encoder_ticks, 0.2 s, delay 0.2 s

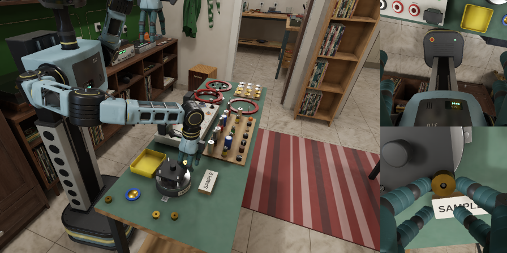R joints 95 28 -108 60 -78 79 138, 601 -214 103, 0 0 -100, 30 95 0, 22, tips 18 -19 131, 19 19 131, -19 19 131, -19 -19 131. L joints 154 -6 -128 47 -18 111 -46, 412 0 510, 0 0 -100, 0 -100 0, 112, tips 19 66 131, 19 -66 131, -19 -66 131, -19 66 131. Torso joints 675. Base. Camera 702 -811 680, -14 82 -56, 98 19 3
3133,2362,817,2727,1160,2944,3613,22,18,-19,131,19,19,131,-19,19,131,-19,-19,131,3799,1978,597,2581,1839,3311,1524,112,19,66,131,19,-66,131,-19,-66,131,-19,66,131,675,0,0,2048

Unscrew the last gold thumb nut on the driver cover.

3143,2371,802,2739,1171,2939,3781,3,18,3,120,19,-14,113,-19,-13,114,-19,12,114,3799,1979,597,2581,1839,3311,1524,112,19,66,131,19,-66,131,-19,-66,131,-19,66,131,674,0,0,2048
